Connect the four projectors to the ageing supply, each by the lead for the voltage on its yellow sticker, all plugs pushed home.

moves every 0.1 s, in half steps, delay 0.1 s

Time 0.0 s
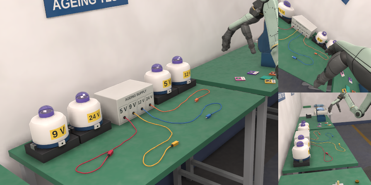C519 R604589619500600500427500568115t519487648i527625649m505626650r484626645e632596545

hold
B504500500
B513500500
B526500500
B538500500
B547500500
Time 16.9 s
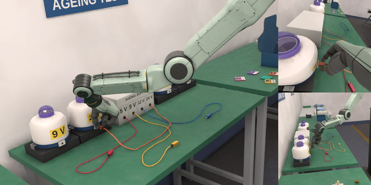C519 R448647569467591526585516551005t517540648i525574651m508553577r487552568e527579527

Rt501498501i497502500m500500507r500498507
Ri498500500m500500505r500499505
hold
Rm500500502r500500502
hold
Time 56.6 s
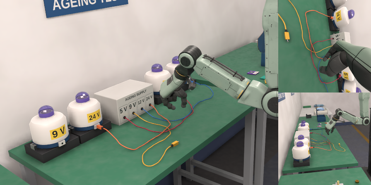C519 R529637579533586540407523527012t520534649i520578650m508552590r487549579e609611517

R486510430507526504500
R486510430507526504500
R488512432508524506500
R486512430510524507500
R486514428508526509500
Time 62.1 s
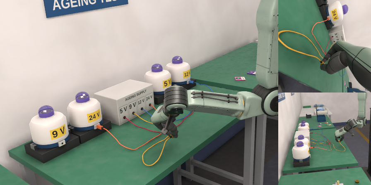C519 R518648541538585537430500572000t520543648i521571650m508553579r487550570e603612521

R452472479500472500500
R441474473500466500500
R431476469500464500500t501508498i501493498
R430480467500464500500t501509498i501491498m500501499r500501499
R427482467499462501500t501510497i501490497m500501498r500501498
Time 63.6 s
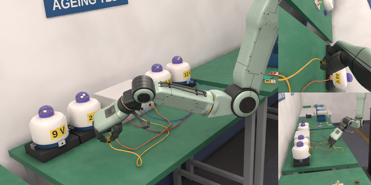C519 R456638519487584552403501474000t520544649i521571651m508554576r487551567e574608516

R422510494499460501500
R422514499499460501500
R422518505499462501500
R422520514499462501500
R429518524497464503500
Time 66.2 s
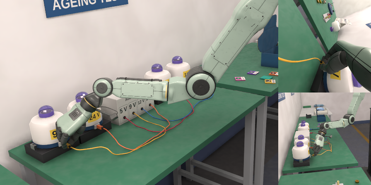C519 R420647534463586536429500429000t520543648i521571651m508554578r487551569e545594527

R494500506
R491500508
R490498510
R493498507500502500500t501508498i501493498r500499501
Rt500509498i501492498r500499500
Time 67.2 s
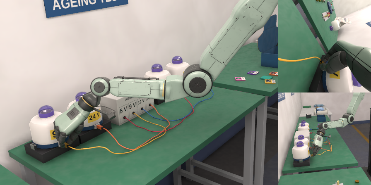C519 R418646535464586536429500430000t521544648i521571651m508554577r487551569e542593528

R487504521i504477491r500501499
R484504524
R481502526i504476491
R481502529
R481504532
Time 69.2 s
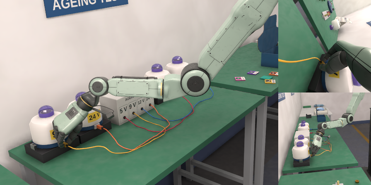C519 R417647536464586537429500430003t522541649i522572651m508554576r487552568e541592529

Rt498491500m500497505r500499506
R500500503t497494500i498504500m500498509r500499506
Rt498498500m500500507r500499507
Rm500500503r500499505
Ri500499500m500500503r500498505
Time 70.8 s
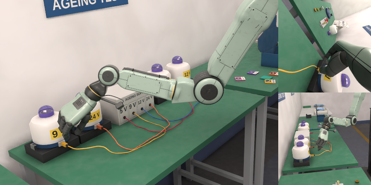C519 R429633525464586537429500429013t520533648i521578650m508552589r487548580e552599524

R535488470
R525494479
R510496490
R503500497
hold
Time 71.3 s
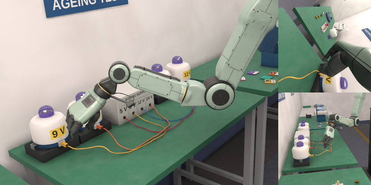C519 R437629518464586537429500430013t520533648i521578650m508552589r487548580e558602521

hold
hold
hold
hold
hold
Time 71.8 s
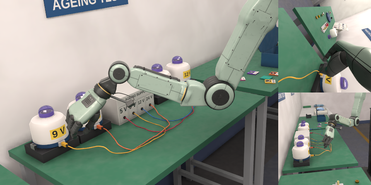C519 R437629517464586537429500430013t520533648i521578650m508552589r487548580e558602521

hold
hold
hold
hold
hold
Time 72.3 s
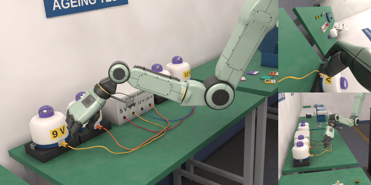C519 R437629517464586537429500430013t520533648i521578650m508552589r487548580e558602521

done
